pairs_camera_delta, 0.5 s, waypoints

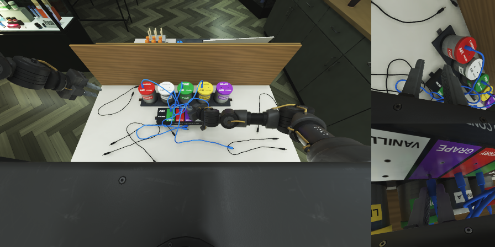R 24 -91 758, -47 -31 83, -82 51 -28, 12. L -416 -148 574, 26 1 97, 69 -70 -18, 28. Base. Head 0 63. Camera 708, 0 -46 -89

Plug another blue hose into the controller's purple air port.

R: position x=+2 y=+2 z=+4 rotation rx=+0.0 ry=+0.2 rz=+0.3 grip=-12 | L: position x=+1 y=-1 z=+1 rotation rx=-0.1 ry=+0.5 rz=-0.5
